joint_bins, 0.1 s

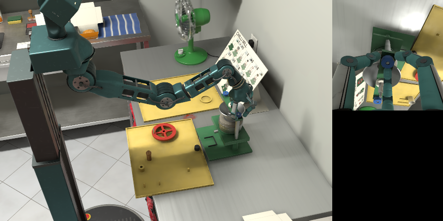R joints 3 58 61 -9 -80 -169, 701 -50 235, 0 0 -100, -96 28 0, 34, tips 0 -25 152, 22 13 153, -22 13 152. Torso joints 733. Base. Camera 179 -1266 1356, 13 75 -64, 98 -20 -4

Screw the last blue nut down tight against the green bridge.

128 128 128 128 128 128 48 128 130 128 126 127 128 130 127 129 128 128 128 128
